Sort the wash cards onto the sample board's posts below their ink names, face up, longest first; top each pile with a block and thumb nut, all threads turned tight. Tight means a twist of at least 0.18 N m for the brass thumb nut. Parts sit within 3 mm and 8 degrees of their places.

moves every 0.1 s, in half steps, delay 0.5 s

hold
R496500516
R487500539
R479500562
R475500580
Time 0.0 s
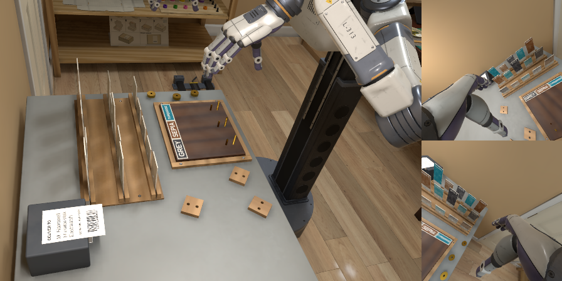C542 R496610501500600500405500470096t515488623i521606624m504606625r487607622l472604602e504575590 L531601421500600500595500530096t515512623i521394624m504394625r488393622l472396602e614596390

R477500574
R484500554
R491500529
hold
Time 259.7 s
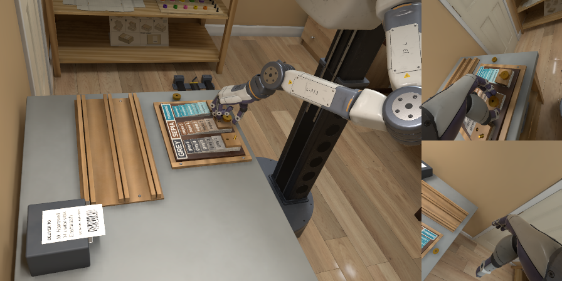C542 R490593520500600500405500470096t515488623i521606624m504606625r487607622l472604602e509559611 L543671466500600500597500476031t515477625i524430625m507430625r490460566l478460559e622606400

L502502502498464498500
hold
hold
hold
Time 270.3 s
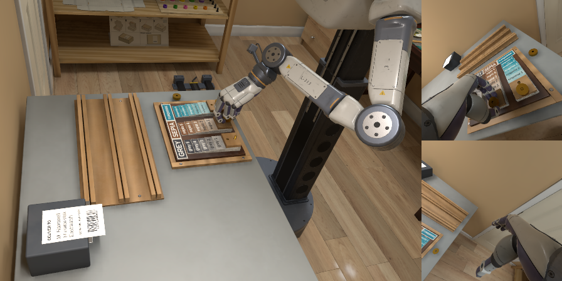C542 R490593520500600500405500470096t515488623i521606624m504606625r487607622l472604602e509559611 L543671466500600499598500522019t516471624i524438625m506438625r490460564l479461558e621616407

L500498500502578500500t500484495r500500497l500499498
L500500500502576500500e437442485
L498500498502576500500t499484495r499499498l500499498e424444493
L498498498500574500500
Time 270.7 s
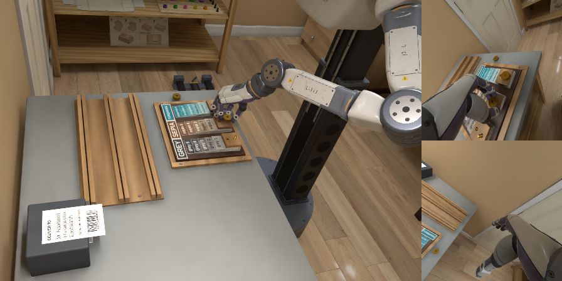C542 R490593520500600500405500470096t515488623i521606624m504606625r487607622l472604602e509559611 L543671466500600499587499450018t516471624i523438625m506438625r491460561l479460555e619599396

L498498500500576500500
L498500500500582500500t498485496r500499499l500499499
L498498500500596500500
L498498502500608498500e415514536
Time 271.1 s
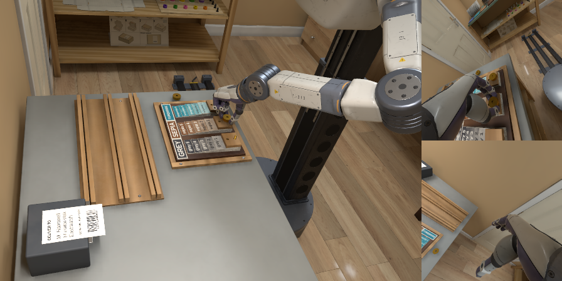C542 R490593520500600500405500470096t515488623i521606624m504606625r487607622l472604602e509559610 L543671466500600500547500412018t516471624i523437625m506438625r490460558l479459553e606587393

L498498502500614498500i499508498r500498499
L498498502498614500500
L498498502498616500500e409502554
L498498502498616500500
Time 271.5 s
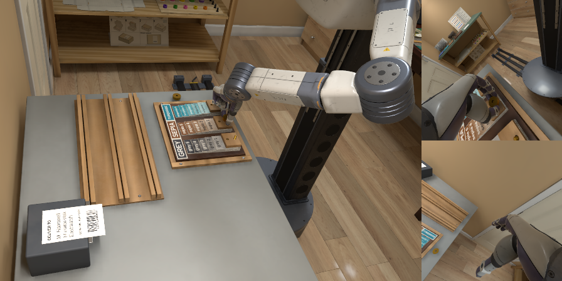C542 R490593520500600500405500470096t515488623i521606624m504606625r487607622l472604602e509559610 L543671466499600500499500400018t516471624i523437625m506438625r490459557l478458551e599587395

L498498502498616500500e421492557
L500500502498616500500
L500498502496616500500
L500498502496616500500e448484548
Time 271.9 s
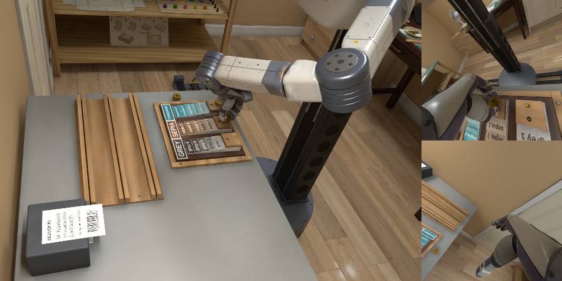C542 R490593520500600500405500470096t515488623i521606624m504606625r487607622l472604602e509559610 L543671466499600501421500439018t516471624i524437625m506437625r490457556l478458551e578590406

L500498502498614500500t497485495
L500498502498608500500
L500498504498588500500
L500498504498560500500e482484516
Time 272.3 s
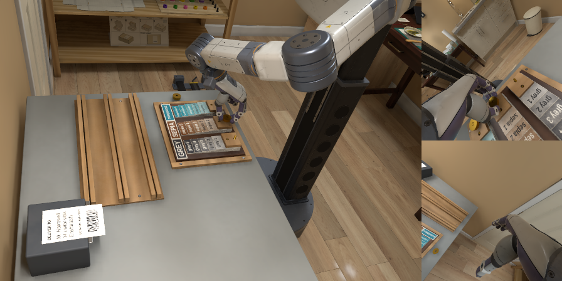C542 R490593520500600500405500470096t515488623i521606624m504606625r487607622l472604602e509559610 L543671466499600501400499506018t516471624i524437625m506437625r490457556l478458551e567588414

L502498502500530502500
hold
hold
L502498502500498500500t499487496i499506498m500508497
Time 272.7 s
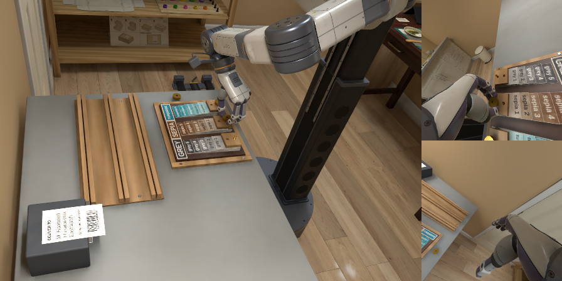C542 R490593520500600500405500470096t515488623i521606624m504606625r487607622l472604602e509559611 L543671466500600501438500579018t514471624i524438625m506437625r490457556l478458551e557584423

L502500502500492500500t500495499i500503499m500503499
L500500502500478500500t500501500i500499500m500499500
L500498502500458500500t500503500i500497500m500497500
L500500502500426500500t500504500i499495500m500496500
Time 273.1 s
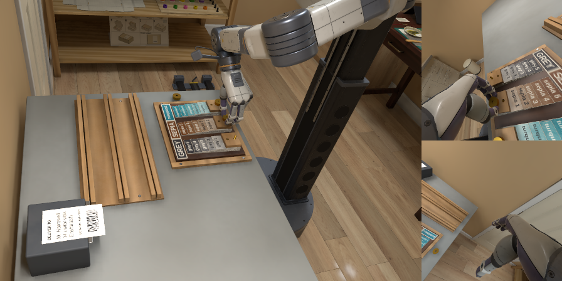C542 R490593520500600500405500470096t515488623i521606624m504606625r487607622l472604602e509559611 L543671466499600501449499586018t514471624i524438625m506437625r490457556l478458551e556583424

L500500500500400500500t501505500i499494500m500494500r500502504l501502502e527520475
L500500498500388500500t501502500i500496500m500496500l500501503
L500500498502388500500r500502507l500502505
L500500498502388500500r500500504l500501504e554516454
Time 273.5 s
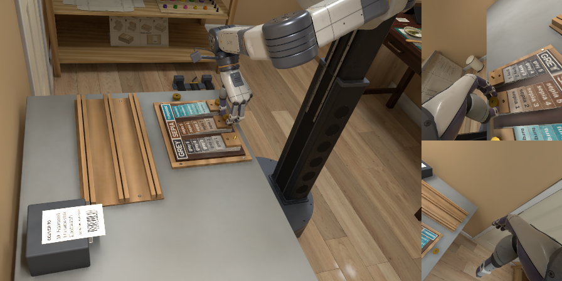C542 R490593520500600500405500470096t515488623i521606624m504606625r487607622l472604602e509559611 L543671466500600500440499580021t514473624i524436625m506436626r490457556l478458551e556583424

L500500498502386500500r500500504
L500500500502386500500l500500502e569504446
L500500500502386500500r500500502
L500500500502386500500l501500502
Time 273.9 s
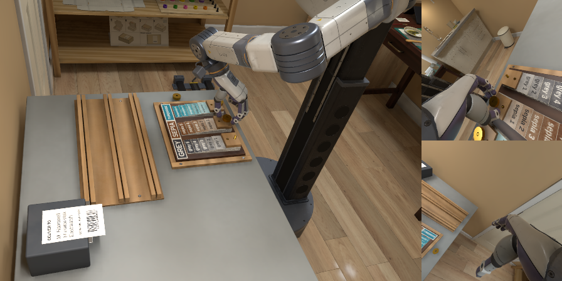C542 R490593521500600500405500470096t515488623i521606624m504606625r487607622l472604602e509559611 L543671466499600500402499522031t515477624i524430625m506430626r490459559l478459554e562587419

L502500498502386500500r500501501e593494448
L502500498500386502500r500501501
L502500500500388502500
L502500500502402502500
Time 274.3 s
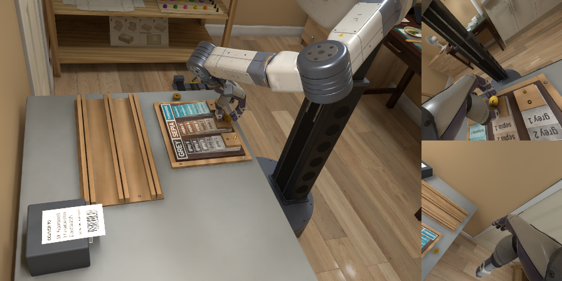C542 R490593520500600500405500470096t515488623i521606624m504606625r487607622l472604602e509559611 L543671466500600500417500444031t515476624i524430625m506430626r490459564l478460558e574590409

L500500500502414502500e555482478
L502502502500422502500e548492485
L502500502500426502500e557518495
L502500502502426500500e568544504
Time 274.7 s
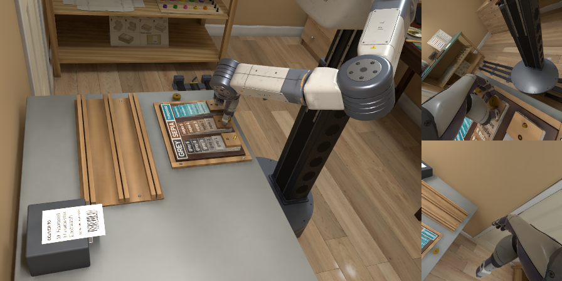C542 R490593520500600500405500470096t515488623i521606624m504606625r487607622l472604602e509559611 L543671466500600499485499401031t515476624i524430625m506430626r490460566l479460559e592589398

L502500500502426500500e565554512
L502500500500424500500
L500500500500422500500
L498500500500416502500
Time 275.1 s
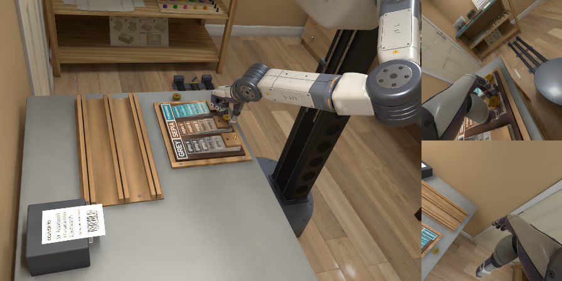C542 R490593521500600500405500470096t515488623i521606624m504606625r487607622l472604602e509559611 L543671466500600499551499414031t515476624i524430625m506430625r490460566l479460559e608588393

L498500500498404502500
L498500500498392500500
L498500502500386500500
L500500502498388500500e475604590
